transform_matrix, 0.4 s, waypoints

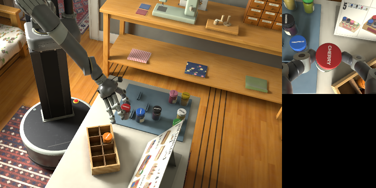R 603 296 963, 50 52 -69, 78 -61 10, 44, tips 0 -35 176, 30 100 174, 0 32 178, -30 106 172. Base. Camera 1603 -92 2087, -65 31 -69, 35 93 8
matrix: 0.367 0.782 0.504 0.603 0.590 -0.614 0.524 0.296 0.720 0.105 -0.686 0.963; gripper: 0.044; thumb: 0.000 -0.035 0.176; index: 0.030 0.100 0.174; middle: 0.000 0.032 0.178; ring: -0.030 0.106 0.172
base: 0.000 0.000 0.000

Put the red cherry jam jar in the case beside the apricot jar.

matrix: 0.475 0.653 0.590 0.623 0.514 -0.750 0.417 0.183 0.714 0.105 -0.692 0.959; gripper: 0.029; thumb: 0.000 -0.020 0.172; middle: 0.000 0.011 0.171; ring: -0.030 0.108 0.170
